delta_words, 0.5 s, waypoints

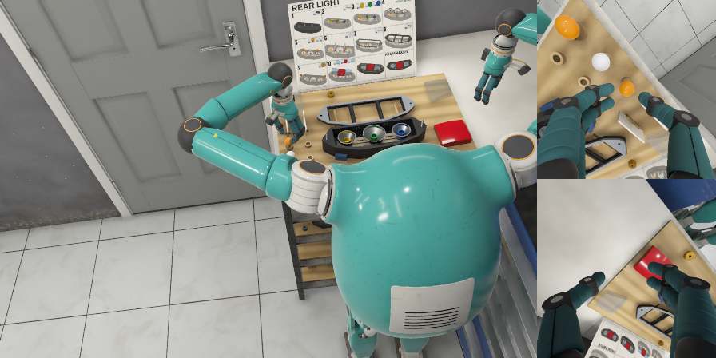R 513 1056 1070, -1 100 1, -66 0 -75, 58, tips 0 -39 145, 12 37 146, -12 37 146. L -82 1139 1046, 0 100 -2, -76 1 65, 34, tips 0 26 146, 12 -25 146, -12 -25 146. Base. Camera 2099, -10 79 61, 99 12 0

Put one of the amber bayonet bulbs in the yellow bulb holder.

R right 0 tipaway 0 close 1t500500500i500500500m500501500 L left 4 down 24 away 3 open 1t500500500i500500500m500499500 B500500500
